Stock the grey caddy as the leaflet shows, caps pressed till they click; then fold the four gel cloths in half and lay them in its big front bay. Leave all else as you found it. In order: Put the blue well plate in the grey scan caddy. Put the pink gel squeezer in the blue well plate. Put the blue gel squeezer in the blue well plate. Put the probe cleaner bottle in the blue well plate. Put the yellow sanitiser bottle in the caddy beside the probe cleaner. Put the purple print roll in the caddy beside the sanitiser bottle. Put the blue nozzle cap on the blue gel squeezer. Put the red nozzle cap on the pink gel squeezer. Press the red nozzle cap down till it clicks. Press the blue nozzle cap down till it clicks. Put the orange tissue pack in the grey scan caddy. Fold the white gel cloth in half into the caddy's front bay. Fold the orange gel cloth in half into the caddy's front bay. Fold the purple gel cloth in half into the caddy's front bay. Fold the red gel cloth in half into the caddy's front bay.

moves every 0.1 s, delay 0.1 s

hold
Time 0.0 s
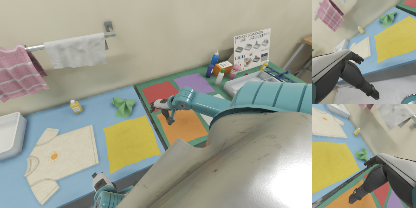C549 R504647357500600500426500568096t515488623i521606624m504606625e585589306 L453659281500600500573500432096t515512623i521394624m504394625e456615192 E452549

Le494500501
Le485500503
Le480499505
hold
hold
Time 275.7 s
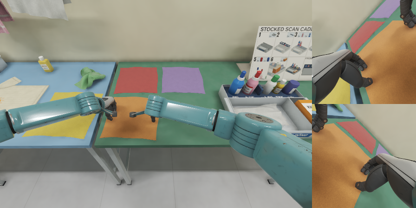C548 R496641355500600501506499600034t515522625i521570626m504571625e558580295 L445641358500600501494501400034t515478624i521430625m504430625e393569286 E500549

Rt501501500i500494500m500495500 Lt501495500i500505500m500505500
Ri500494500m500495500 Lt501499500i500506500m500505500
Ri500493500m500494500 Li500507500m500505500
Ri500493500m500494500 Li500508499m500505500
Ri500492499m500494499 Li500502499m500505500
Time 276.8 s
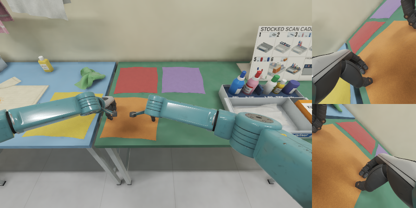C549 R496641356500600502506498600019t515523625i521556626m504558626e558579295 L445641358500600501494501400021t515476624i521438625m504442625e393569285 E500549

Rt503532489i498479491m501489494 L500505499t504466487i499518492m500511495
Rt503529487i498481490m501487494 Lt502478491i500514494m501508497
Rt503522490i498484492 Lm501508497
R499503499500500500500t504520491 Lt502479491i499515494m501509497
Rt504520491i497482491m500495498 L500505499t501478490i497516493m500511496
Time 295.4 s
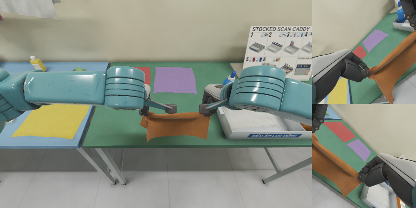C549 R540593322501600500502500600000t519542623i522553626m505542623e609562281 L489593323500600500498500400000t519457623i522444626m505458622e416553302 E500549

B502439501
B502436500
B501434500
B501435500
R500500500 B502438500
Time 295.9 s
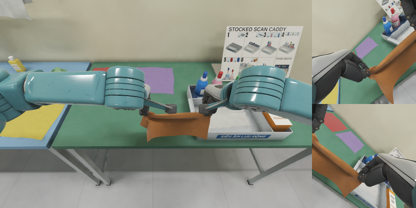C549 R540593322501600500502500600000t519542623i522553626m505542623e608562281 L489593323500600500498500400000t519457623i522444626m505458622e415553302 E500549

B502442500
B501447501
B501454501
B501463500
B501472500
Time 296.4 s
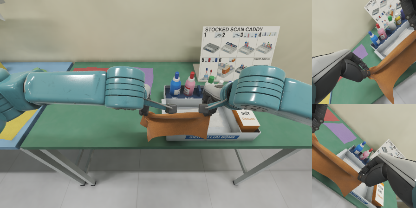C549 R539593322500600500502500600000t519542623i522553626m505542623e608563281 L489593323500600500498500400000t519457623i522444626m505458622e415553303 E500549

B500482500
hold
hold
hold
hold
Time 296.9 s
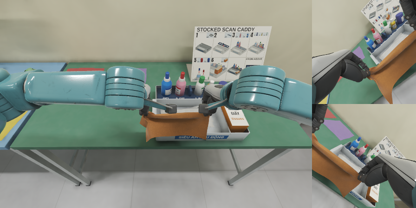C549 R539593322500600500502500600000t519542623i522553626m505542623e608563281 L489593323500600500498500400000t519457623i522444626m505458622e415553303 E500549

hold
hold
hold
hold
hold
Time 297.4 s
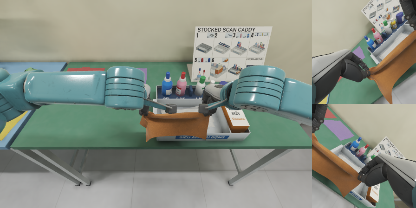C549 R539593322501600500502500600000t519542623i522553626m505542623e608563281 L489593323500600500498500400000t519457623i522444626m505458622e415553302 E500549

hold
hold
hold
hold
hold
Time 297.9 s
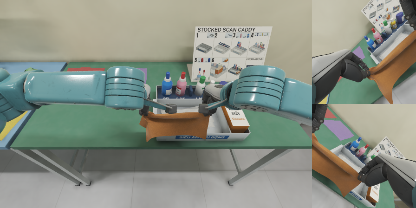C549 R539593322501600500502500600000t519542623i522553626m505542623e608563281 L489593323500600500498500400000t519457623i522444626m505458622e415553302 E500549

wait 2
R506501499 L506501499
R512503497 L512503497
R519505495 L519505495
R522506494 L523506494
R524506494 L524507494
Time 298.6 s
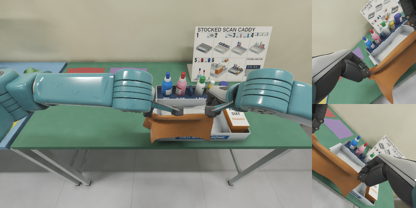C549 R544594321501600500502500600000t519542623i522553626m505542623e612562277 L493594322500600500498500400000t519457623i522444626m505458622e420554303 E500549

R524507495 L524508495e524496505
R523510495 L523510496e523491505
R522513496 L521512496e521496503
R519517498 L518516497
R515520499 L514520499
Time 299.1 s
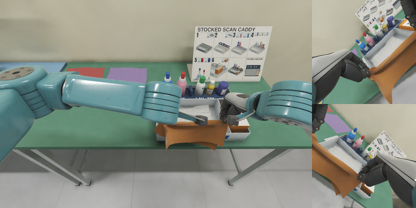C549 R556599318501600500502500600000t519542623i522553626m505542623e622559264 L506599319500600500498500400000t519457623i522444626m505458622e432553306 E500549

R509523502 L508523503
R504524506 L504524506
R501522512499500500500 L501522512499500500500
R500519517498500500500 L500519517497500500500
R500515521497500501500 L500515521496500500500
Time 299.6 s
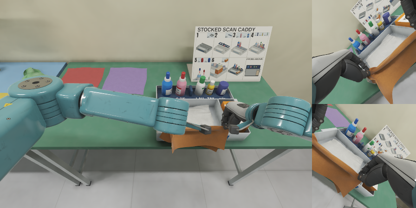C549 R561610321501600499502501600000t519542623i522553626m505542623e624561259 L510610322500600499498499400000t519457623i522444626m505458622e436559304 E500549

R500513523496500501500 L500513522496500500500
R500511524496500500500 L500511523497500500500
R500511523497500500500e489504516 L500511524497500499500
R500512523497500500500 L500512524497500499500
R500513523497500500500 L500513523497500500500
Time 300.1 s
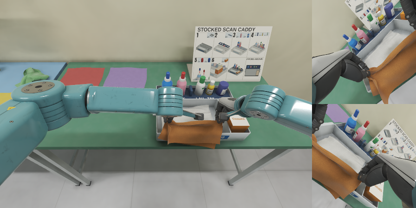C549 R561617332500600492502508600000t519542623i522553626m505542623e619565266 L510617333500600492498492400000t519457623i522444626m505458622e437561304 E500549

R501514522 L500513522498500500500
R501514522498500500500 L500514521498500500500
R500515521 L500515521498500500500
R500516521499500500500 L500516521
R500517519499500500500 L501517520
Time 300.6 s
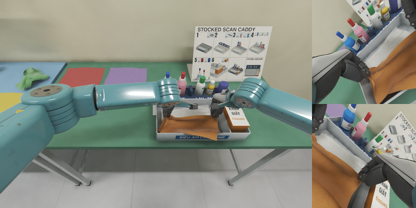C549 R561625344500599487502513599000t519542623i522553626m505542623e612568273 L510625345500599487498487401000t519457623i522444626m505458622e441564303 E500549

R500516518 L500517518499500500500
R500516516 L500516515
R501514513 L500514513
R500511509 L500511509
R500507506 L500507505
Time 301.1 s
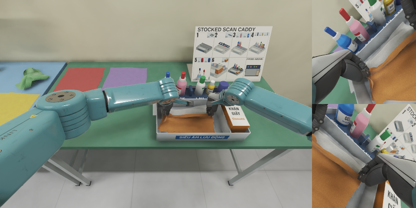C549 R561633353500599486502514599000t519542623i522553626m505542623e606572278 L510633354500599485498485401000t519457623i522444626m505458622e447567301 E500549

L500503502
L500501501
hold
hold
R500500501501500500500 L500500501502500500500
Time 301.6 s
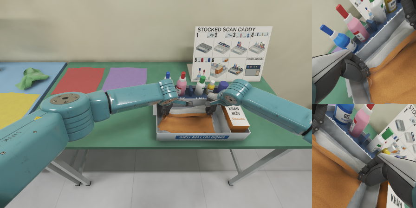C549 R561635354500599486501514599000t519542623i522553626m505542623e605573279 L511635355500599486498486401000t519457623i522444626m505458622e448567301 E500549

R500500501503500500500 L500500501504500500500
R500500501505501500500 L500500501505500500500
R500500501505501500500 L500499502506500499500
R500500502506500500500 L500499502506500499500
R500499502506500499500 L501500502506500500500
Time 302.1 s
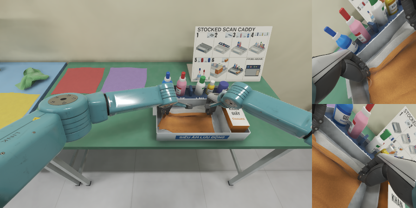C549 R561635355500600495502505600000t519542623i522553626m505542623e606574277 L511635356501600495498495400000t519457623i522444626m505458622e446568301 E500549

R501500502505500499500 L500500502505500500500
R500500501503500500500 L500500501503500500500
hold
L500500500501500500500
hold
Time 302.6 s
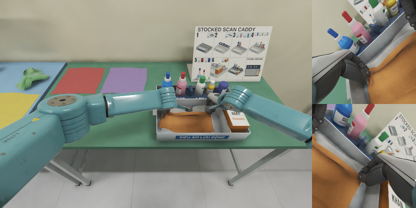C549 R561635356500600499502501600000t519542623i522553626m505542623e607575276 L511635357500600500498500400000t519457623i522444626m505458622e446569300 E500549

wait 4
L499500500
hold
hold
hold
Rt500524488i497478489m500496496 Lt500474487i498522490m500503498
R500500499t498514495i498487494m500502499 L500500498t498485494i498514494m500497500
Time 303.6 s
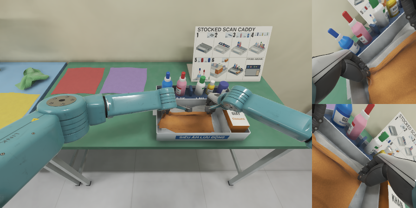C549 R561635356500600499502501600000t519542623i522553626m505542623e607575276 L510635357501600500498500400000t519457623i522444626m505458622e445569300 E500549

R500500498t497497501i499503499m499515502 Lt496504500i500499498m500487502e500497501
R501500497t496487502i499511500m499521503 L500501498t496513501i501492499m500480503
Rt496483502i499510499m499520502 L500500499t496516501i501492499m500480503
Rm499512500 Lt497513501m500484502
R500498501t499496500i500502499m500503500 L500497501t499504501i500498501m500494501
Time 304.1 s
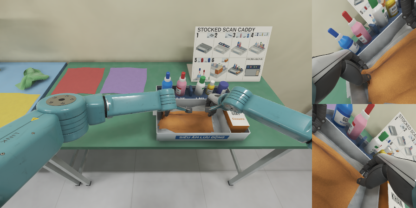C549 R561635355500600499502501600018t515530624i521564626m504564625e607575275 L510635356501600500498500400018t515470624i521436625m504438624e445569301 E500549

R500495503 L500495503m500500501
R500492505i500499500 L500492505
R500491507t500501500 L500491507
R500491508 L501490508
R499491508 L501491507
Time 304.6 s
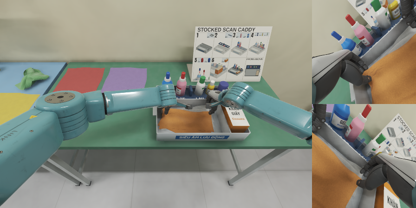C549 R562632358500600499502501600020t515529624i521564625m504565625e606573277 L511631359501600500498500400021t515471625i521435626m504436626e446567301 E500549

R499489506 L500489506m500499500
R500488504t500499500i500501500m500501500e502492504 L499488505i500499500m500498500
R501486502 L499486503m500497500
R500485501 L500486501
R500490500 L500490500m500499500
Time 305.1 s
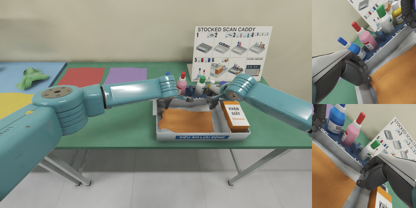C549 R561625360500600499502501600022t515528624i521565625m504565625e607570279 L510625361501600500498500400022t515471625i521435626m504435625e445564302 E500549

hold
R500500500 Lm500501500
hold
hold
R499493498t500498500i500502500m500502500 L500493498t500502500i500498500m500498500
R498485496501500500500t500497500i500503500m500503500 L499485495m500498500
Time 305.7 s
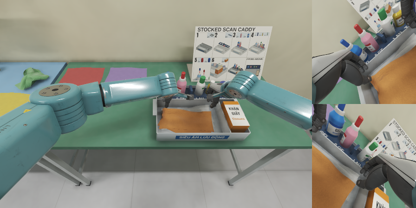C549 R561623360500600499502501600022t515528624i521565625m504566625e607569279 L510623361501600500498500400022t515471625i521434626m504435625e445563303 E500549

R496477493t500495500i500505500m500505500 L496477493499500501500t500506500i500495500m500495500e490486504
R493473490t501498500i500502500m500502500 L493473491t501502500i500499500m500499500e486483505
R488472489t501494500i500506500m500505500 L490471489t501506500i500495500m500494500
R485473488t500498500i500502500m500502500 L486473487t500501500i500499500m500499500
R483475487t500493500i500506500m500506500 L483475487t500506500i500494500m500494500
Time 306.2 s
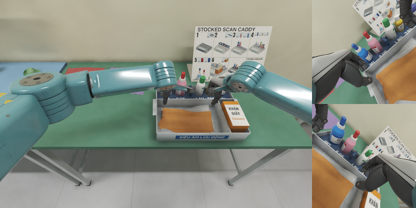C549 R557611355500600500502500600034t515522624i521572625m504572625e609566279 L507610356500600500498500400033t515477625i521429626m504429625e439557305 E500549

R482476486t500498500i500502500m500502500 L481477487t500501500i500499500m500499500
R481477486t500493500i500507500m500507500 L481477487t500506500i500494500m500494500
R480477487t500498500i500502500m500502500 L480478487t500501500i500499500m500499500
R478480487t500494500i500506500m500506500 L478480486t500506500i500494500m500494500e474488497
R476482487t500498500i500502500m500502500 L476482487t500501500i500499500m500499500e474488496
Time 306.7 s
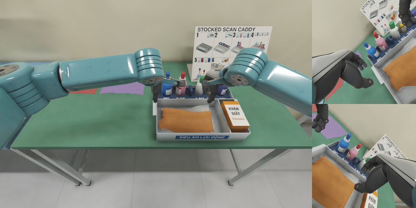C549 R546597348500600500502500600048t515516624i521578625m504578625e606563283 L495597348500600500498500400044t515482625i521424626m504424626e423550305 E500549

R473486488t500496500i500504500m500504500 L474485488t500506500i500494500m500494500e474490495
R472490489 L473490489
R474493491e484498513 L474493491
R477495492 L478495492
R483497494 L484497494
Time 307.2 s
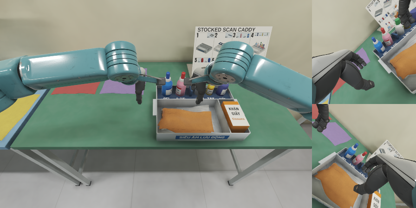C549 R534592343500600500502500600055t515512624i521582625m504582625e600562289 L483592343500600500498500400055t515488625i521418626m504418626e412548302 E500549

R489499496 L489499496
R495499498 L494500499
hold
hold
hold
B502502500
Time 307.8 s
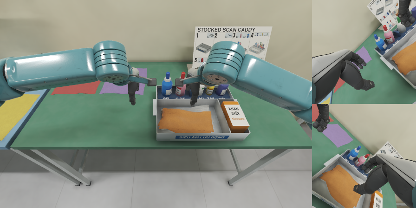C549 R530592341500600500502500600055t515512624i521582625m504582625e596562292 L479592342500600500498500400055t515488625i521418626m504418626e407547300 E500549

B508508500
B516516499
B524525499
B531532499
B536537499
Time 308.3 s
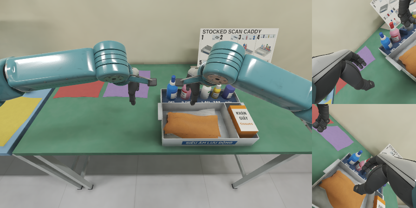C549 R529592341500600500502500600055t515512624i521582625m504582625e597562290 L479592342499600500498500400055t515488625i521418626m504418626e408547299 E500549

R499500501 B541541498
B544544498
B545546498
B544545498
B542543498
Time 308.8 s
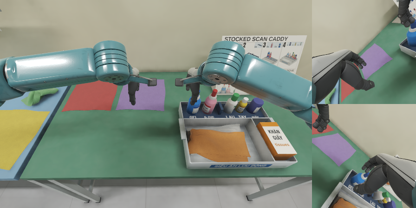C549 R530592341500600500502500600055t515512624i521582625m504582625e598562289 L479592342500600500498500400055t515488625i521418626m504418626e410547297 E500549

B538539499
B533534499
B527527499
B520520499
B512512499
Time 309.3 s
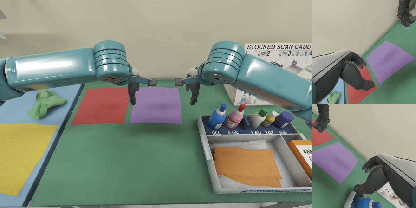C549 R530592341501600500502500600055t515512624i521582625m504582625e597562290 L479592342500600499498499400055t515488625i521418626m504418626e409547299 E500549

hold
L501499498
hold
hold
hold
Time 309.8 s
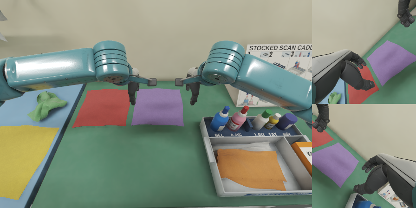C548 R529591341500600500502500600055t515512624i521582625m504582625e595562292 L479592342500600500498500400055t515488625i521418626m504418626e407547301 E500549

hold
hold
R500504506 L500504506
R499509514 L499509514
R498515521 L498515521
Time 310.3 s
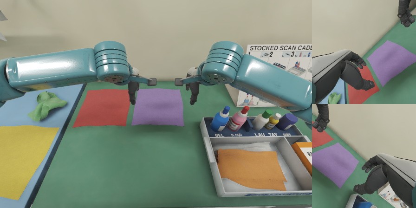C549 R530593343500600500502500600055t515512624i521582625m504582625e595562292 L479593344500600499498499400055t515488625i521418626m504418626e407548300 E500549

R497518525 L498518526500501500500
R497519527 L498519528
R498519528 L498519528
R498520528500501500500 L498519527
R497521526 L498521526501501500500
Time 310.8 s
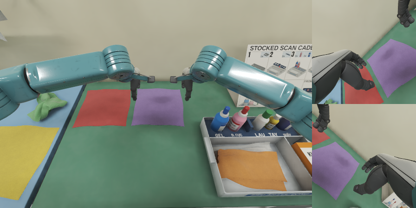C549 R528602356500600499502501600055t515512624i521582625m504582625e590565293 L478602357499600499497499400055t515488625i521418626m504418626e410552301 E500549

R498524522 L498524523e509508501
R499528517501500501500 L499528518e509510501
R500531513 L499530514e509513500
R501532512 L500531512e510515499
R500531512 L499532512e511514499
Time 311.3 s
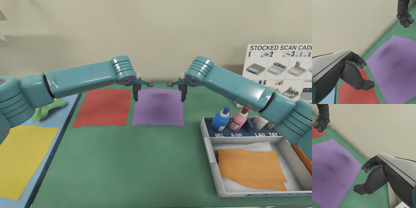C549 R528616366500600499503501600055t515512624i521582625m504582625e584570294 L477616368499600499497499400055t515488625i521418626m504418626e416557302 E500549

R500531512 L499532512e513514499
R500532511 L499532512e514515498
R500531510 L500531511e515514498
R499528507 L500528507e513513498
R500525503 L500524504e510511497
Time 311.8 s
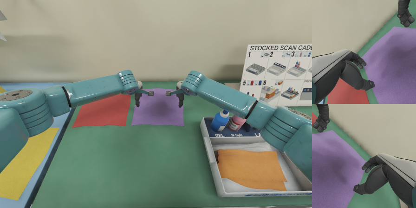C549 R528633372500600500503500600055t515512624i521582625m504582625e577575294 L477633374499600499497499400055t515488625i521418626m504418626e424565301 E500549

R500518501 L500518501e507509497
R500512500 L500512500e505506498
R500506500 L500506500
hold
hold
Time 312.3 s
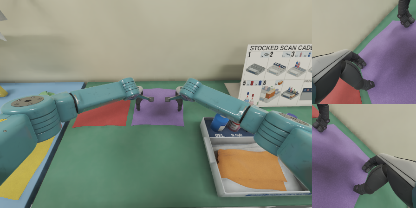C549 R528640373500600500503500600055t515512624i521582625m504582625e574578293 L477640374500600500497500400055t515488625i521418626m504418626e427569300 E500549

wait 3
R500501500 L500501500
R500503500 L500503500
R500504500 L500504500
R500504500 L500504500
R500505500 L500505500
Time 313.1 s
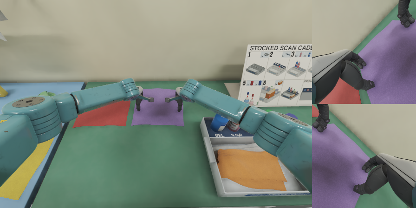C548 R528641373500600500503500600055t515512624i521582625m504582625e574578293 L477641375499600500497500400055t515488625i521418626m504418625e428570300 E500549

Li500499499
hold
L500505500t501500499i499499499m500499500
Rt501500500
Li500500501
hold
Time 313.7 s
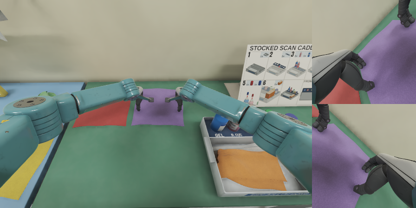C548 R528641373500600500503500600056t515511624i521582625m504582625e573578294 L477641375499600500497500400056t515489624i521418625m504418625e428570300 E500549

Lm500498501
Rm501501501
Rt500505500i500495500m500496500 Lt500494501i500505500m500504501
hold
Ri500495500m500495500 L500504499m500505500
R500504500t500501500i500495500 Li500505500m500506500
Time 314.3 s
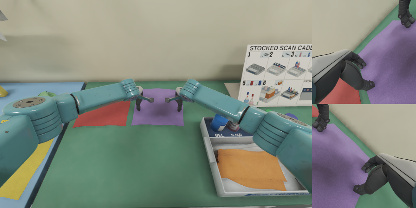C548 R528641373500600500503500600053t515511624i521578625m504581625e573578294 L477641375499600501497501400053t515488625i521422626m504419626e428570300 E500549

Ri500495500m501500500 L500504499i500505500m500501500
R500504499i500495500 Lt500495500i500505500
Ri500495500m500501500 Li500506500
R500503499i500495500 Lt500495500i500506500
Ri500494500 Li500507500
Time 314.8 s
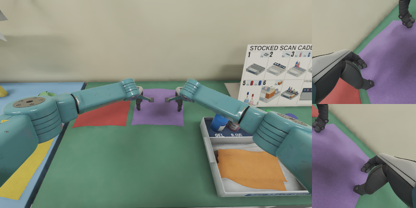C548 R528641373500600501503499600051t515511624i521574626m504581625e573578293 L477641375499600501497501400048t515486625i521426626m504419626e428570300 E500549

Rt501507500i500495499m500498500 Lt500494499i500503499
Rt502520498i500487497m500494499 Li500502499
R500504498t503532493i499479494m500489498 Lt500495499
Rt503535490i499480493m500488497 Lt500496500
R501503501t502526491i499485495m500488498 Lt500496500
